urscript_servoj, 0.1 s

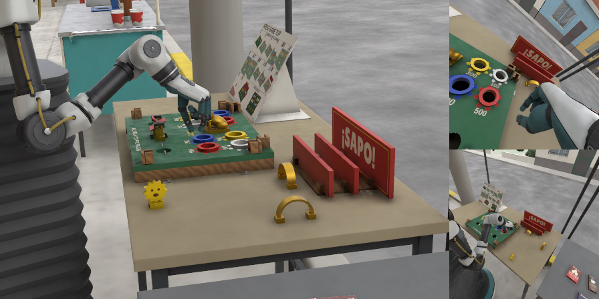R joints -4 16 127 -5 -91 34, 385 -329 133, 0 0 -100, 87 -50 0, 1, tips 15 35 124, 16 58 126, 6 44 74, -10 40 66, -21 39 59. Torso joints 424. Base. Camera -348 -1759 600, 47 83 -31, 86 -50 -4
servoj([-0.0746, 0.2746, 2.2192, -0.0869, -1.5932, 0.5971])
rq_move(253)
set_thumb([0.015, 0.035, 0.124])
set_index([0.016, 0.058, 0.126])
set_middle([0.006, 0.044, 0.074])
set_ring([-0.010, 0.040, 0.066])
set_little([-0.021, 0.039, 0.059])
set_torso([0.424])
set_base([0.000, 0.000, 0.0000])

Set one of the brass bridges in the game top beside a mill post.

servoj([-0.0697, 0.2542, 2.2226, -0.1053, -1.5995, 0.5817])
set_thumb([0.016, 0.035, 0.125])
set_index([0.016, 0.059, 0.126])
set_ring([-0.010, 0.040, 0.067])
set_little([-0.021, 0.040, 0.059])
set_base([0.010, -0.037, -0.0478])
